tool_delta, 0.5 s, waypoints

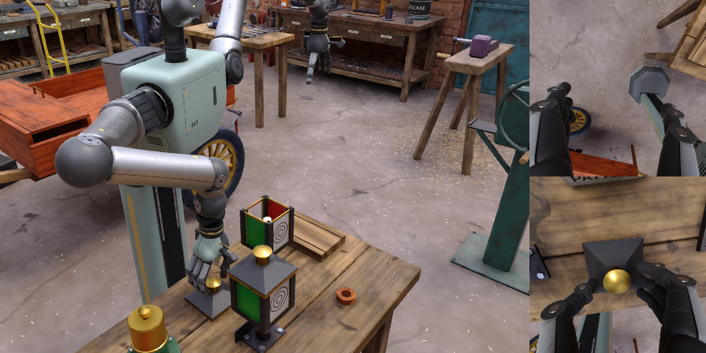R -142 799 864, -4 100 -5, -69 -7 -73, 55, tips 0 -37 145, 23 36 147, 0 36 147, -23 35 147. L 184 474 1580, 0 100 0, -43 0 -90, 126, tips 0 76 145, 23 -74 147, 0 -74 147, -23 -74 147. Base. Camera 870, 0 50 87, 100 1 0

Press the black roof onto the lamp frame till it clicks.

R500499518500500500486t500508500i500492500m500492500r500491500 L500500500 B500500500
